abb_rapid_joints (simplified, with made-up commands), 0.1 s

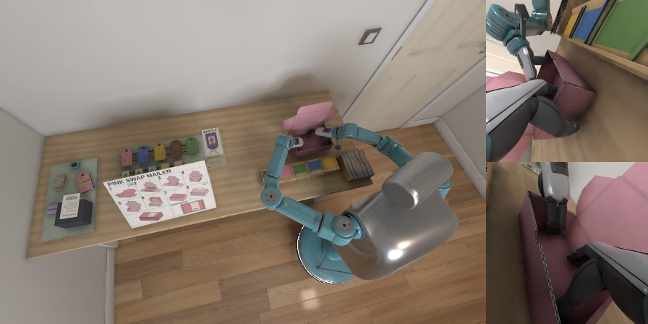R joints 78 16 -57 98 42 -83 33, 594 -4 15, 2 1 -100, 85 52 2, 96, tips 16 -10 122, 21 106 124, 4 106 125. L joints 91 43 -71 88 100 -60 -67, 620 148 22, 37 -6 -93, 12 99 -1, 40, tips 15 -28 125, 21 -85 125, 4 -81 126. Torso joints 154. Base. Camera 166 669 1151, 37 -18 -91, -38 -92 2
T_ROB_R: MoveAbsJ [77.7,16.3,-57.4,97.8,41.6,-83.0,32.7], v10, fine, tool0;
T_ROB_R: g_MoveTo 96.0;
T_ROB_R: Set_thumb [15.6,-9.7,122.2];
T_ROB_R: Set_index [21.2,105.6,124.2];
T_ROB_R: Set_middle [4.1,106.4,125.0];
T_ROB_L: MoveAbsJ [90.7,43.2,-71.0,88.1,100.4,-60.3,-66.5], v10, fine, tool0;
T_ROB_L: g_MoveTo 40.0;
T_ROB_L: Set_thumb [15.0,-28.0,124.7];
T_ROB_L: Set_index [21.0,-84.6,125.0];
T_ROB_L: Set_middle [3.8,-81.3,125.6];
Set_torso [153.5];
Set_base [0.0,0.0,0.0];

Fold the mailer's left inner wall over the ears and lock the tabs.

T_ROB_R: MoveAbsJ [77.2,16.0,-58.0,96.4,42.2,-83.2,32.2], v100, fine, tool0;
T_ROB_R: g_MoveTo 86.3;
T_ROB_R: Set_thumb [14.6,-7.8,122.0];
T_ROB_R: Set_index [21.1,104.9,124.5];
T_ROB_R: Set_middle [4.8,93.4,126.8];
T_ROB_L: MoveAbsJ [90.7,42.9,-71.0,87.7,100.4,-60.4,-66.7], v20, fine, tool0;
T_ROB_L: g_MoveTo 36.1;
T_ROB_L: Set_thumb [15.1,-31.9,124.7];
T_ROB_L: Set_index [21.0,-84.2,125.5];
T_ROB_L: Set_middle [3.8,-79.5,125.5];
Set_base [0.1,0.0,0.0];
